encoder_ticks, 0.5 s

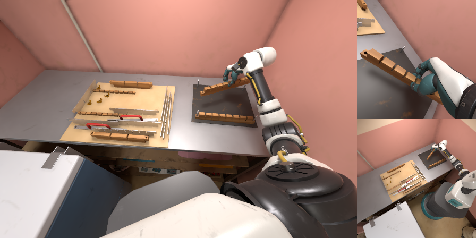R joints 28 48 92 48 -80 0, 530 -489 145, 0 1 -100, 100 2 0, 13, tips 15 32 124, 23 60 125, 7 60 125, -10 42 56, -22 41 51. Torso joints 358. Base. Head -19 53. Camera 76 -30 609, 55 -20 -81, -33 -94 1
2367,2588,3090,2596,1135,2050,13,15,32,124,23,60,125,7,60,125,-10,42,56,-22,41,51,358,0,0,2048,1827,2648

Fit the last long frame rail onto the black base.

2412,2549,3044,2538,1121,2053,0,17,50,117,22,50,122,6,50,121,-11,42,56,-21,41,52,358,0,0,2048,1827,2648
